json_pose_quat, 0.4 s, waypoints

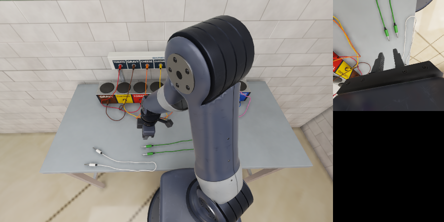R 329 252 934, -3 23 -97, -99 -13 0, 28. Base. Head 0 55. Camera 13 151 1572, 57 0 -82, 0 -100 0
{"arm": {"position": [0.329, 0.252, 0.934], "rotation": [0.079, -0.746, 0.655, 0.088], "gripper": 0.028}, "base": [0.000, 0.000, 0.000], "head": [0.001, 0.959]}

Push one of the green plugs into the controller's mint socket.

{"arm": {"position": [0.329, 0.254, 0.933], "rotation": [0.078, -0.746, 0.656, 0.087]}, "base": [-0.002, -0.012, 0.000], "head": [0.002, 0.959]}
